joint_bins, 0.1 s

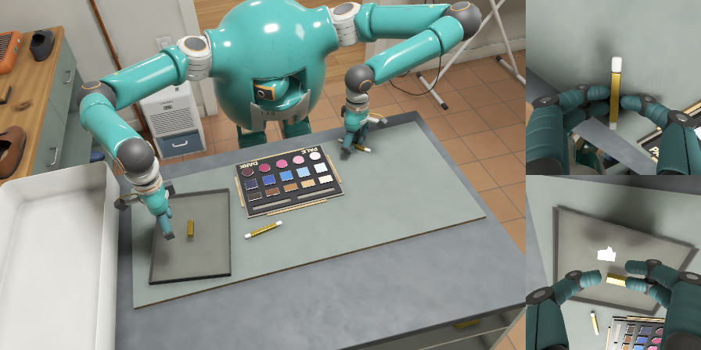R joints 105 82 -68 83 -81 97 17, 554 -383 86, 0 0 -100, -99 -16 0, 27, tips 0 -23 129, 12 21 130, -12 22 130. L joints 119 73 -87 133 -81 78 38, 374 156 12, 0 0 -100, 69 -73 0, 12, tips 0 17 130, 12 -12 130, -12 -12 130. Torso joints 400. Base. Camera 1187 -213 877, -67 8 -74, 22 97 -10

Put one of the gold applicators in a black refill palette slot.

128 128 128 128 128 128 128 55 128 128 128 128 128 128 128 128 128 128 128 128 128 128 128 128 8 128 129 128 128 129 128 128 129 128 128 128 128 128
